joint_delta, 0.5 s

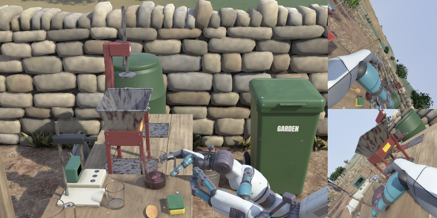R joints 61 25 7 108 7 -58 95, 900 -446 82, 89 37 -26, 38 -92 0, 119, tips 21 -14 152, 30 130 154, 6 130 155. L joints 85 30 1 120 72 -65 94, 707 158 429, 10 -99 13, -99 -11 -1, 119, tips 21 13 152, 30 -130 154, 6 -130 154. Torso joints 285. Camera 786 1071 1012, 8 -92 -39, -100 -7 -3

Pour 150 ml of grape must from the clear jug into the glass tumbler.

R542465472428459538500500t500500500
